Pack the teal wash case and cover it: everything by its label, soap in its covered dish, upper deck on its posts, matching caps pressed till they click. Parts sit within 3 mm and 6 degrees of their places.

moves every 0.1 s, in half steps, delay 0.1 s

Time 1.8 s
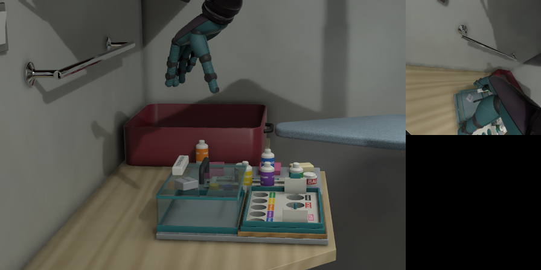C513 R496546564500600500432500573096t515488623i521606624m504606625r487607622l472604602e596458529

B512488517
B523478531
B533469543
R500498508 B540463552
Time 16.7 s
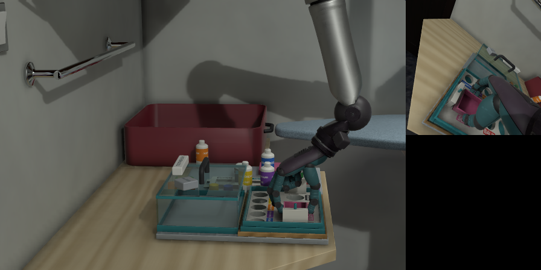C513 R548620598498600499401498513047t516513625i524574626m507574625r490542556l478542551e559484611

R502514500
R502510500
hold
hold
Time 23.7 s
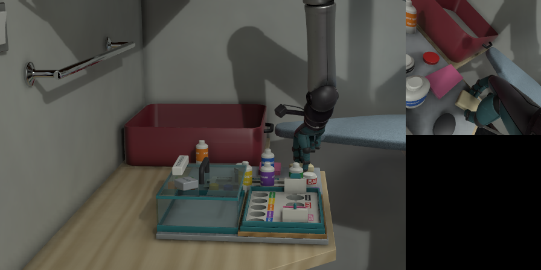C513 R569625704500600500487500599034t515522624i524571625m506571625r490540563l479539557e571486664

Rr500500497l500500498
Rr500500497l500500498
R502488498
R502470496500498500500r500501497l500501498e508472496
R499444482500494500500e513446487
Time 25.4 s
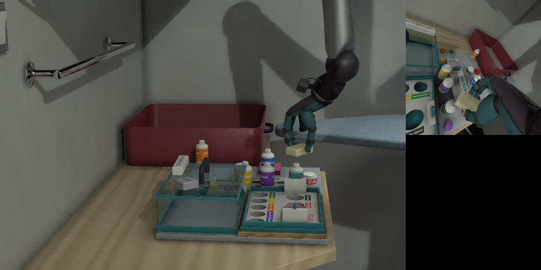C513 R560601658500600500435500576034t515522624i524571625m506571625r490542556l478542551e573462641

R478506365498452500500
R478510365498450502500
R478516365500450502500
R478522365500450500500
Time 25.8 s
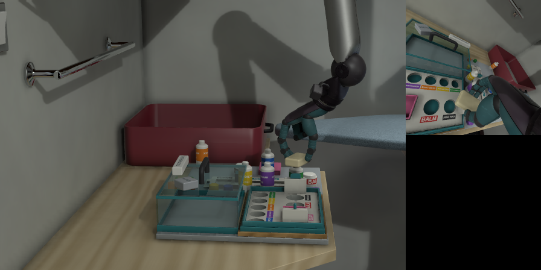C513 R555601636500600500417500556034t515522624i524571625m506571625r490542556l478542551e569463630

R478528365500452500500
R478538369498454500500
R480550379498456500500
R483554401498464500500
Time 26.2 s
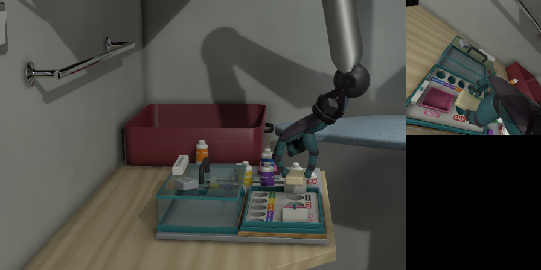C513 R551606614500600500405500531034t515522624i524571625m506571625r490542556l478542551e565468618

R491552432500474500500
R496540462
hold
R502510494498498502500
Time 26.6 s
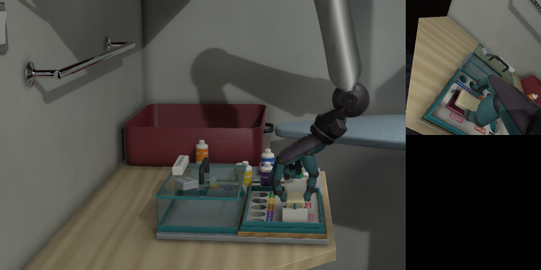C513 R549613601501600500401501516034t515522624i524571625m506571625r490542556l478542551e561477611

hold
hold
hold
hold
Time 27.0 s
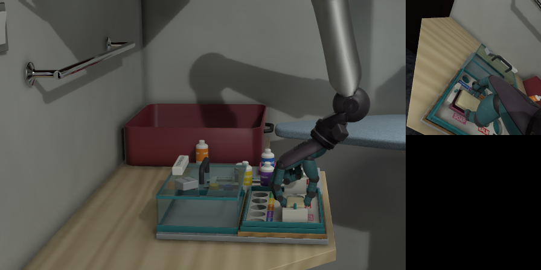C513 R549616600500600500401500514034t515522624i524571625m506571625r490542556l478542551e560479611

hold
R502498502
R502498504
hold
Rt500516496r500501500
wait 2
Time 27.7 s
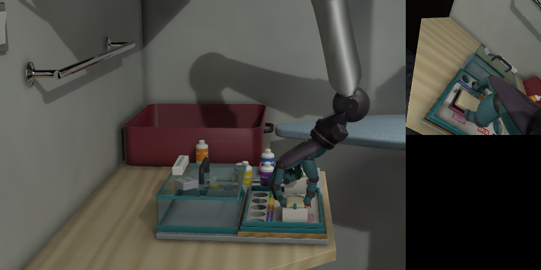C513 R549616600500600500401500514034t515522624i524571625m506571625r490543556l478542551e560479611

R502500500
R502502500
R502508500
R502512500
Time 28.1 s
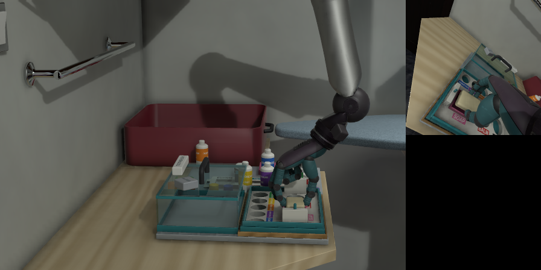C513 R549616600500600500401500514034t514522624i524570625m506571625r490543556l478542551e560479611

R502516500
R502514500
R502510500
hold
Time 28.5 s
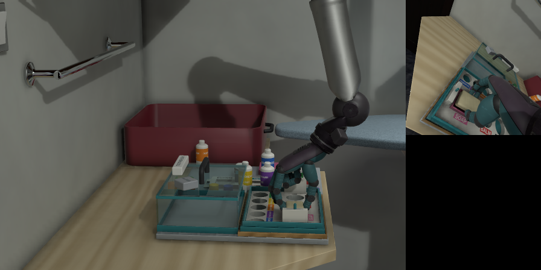C513 R549618600500600500401500514034t514522624i524570625m506571625r490543556l478542551e559482611

hold
hold
hold
Rt501508499i500496500m500496499
R502496502t501500500i500499500m500499500
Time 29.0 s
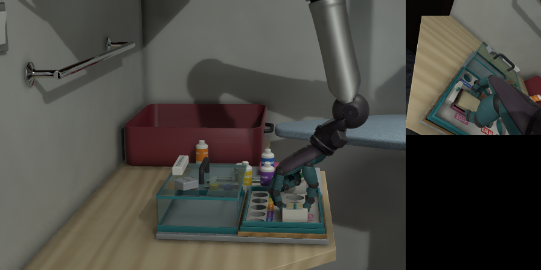C513 R549619600500600500401500514034t514522624i524571625m506571625r490543556l478542551e559482611

Rt500498500i500502500m500502500
R504492504500502500500t500496500i500504500m500504500
R507484514500504500500t500491500i500512500m500511500r500499502l500499501
R511474530500510500500t500489500i500512500m500512500r500500504l501497503
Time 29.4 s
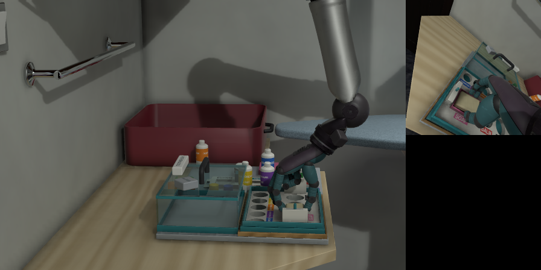C513 R549618600500600500401500515040t515518624i524574626m506574625r490543556l478542551e559482611

R519462561500518500500t500492500i500508500m500508500r500499504l501498505
R524452589500526500500t500497500
R531448611500530500500r500497504l500500502
R534448621500534500500r500498505l500501503
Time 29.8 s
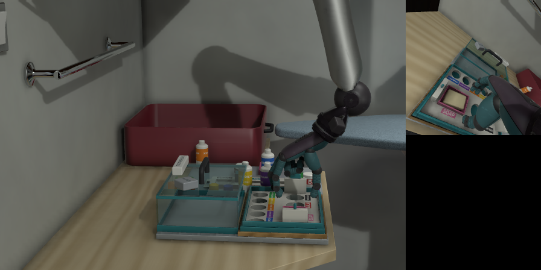C513 R551612610500600500403500524059t515509624i524584626m506584626r490542561l479539555e561477615

R536450624500534500500l500500503
R538454626500536500500
R538460628500536500500r500500501l500500502
R538468630500538500500r500500501
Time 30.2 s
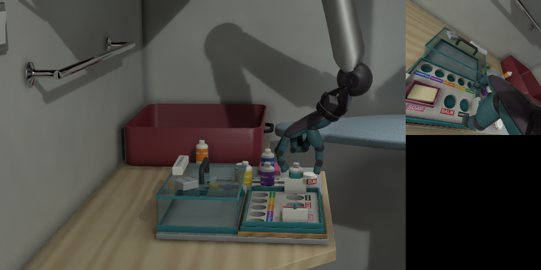C513 R556605630500600499410500543059t515510624i524584626m506584626r490540565l478539558e565468628

R538476630502538500500
R538488632502538500500
R538506628500536500500l501499500
R536526624500536500500e520526589
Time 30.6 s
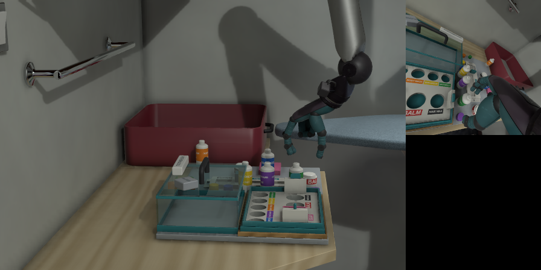C513 R562601651500600500421500561059t515510624i524584626m506584626r490540566l478540559e571464641

R533554605500530500500
R526574581500524500500
R516574551
R509562528
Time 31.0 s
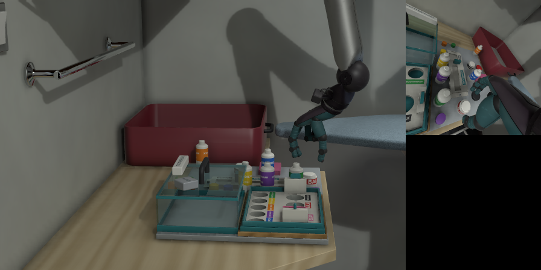C513 R566608666500600499431500572059t515510624i524584626m506584626r490540566l479539559e573471655

R504538510
hold
hold
hold
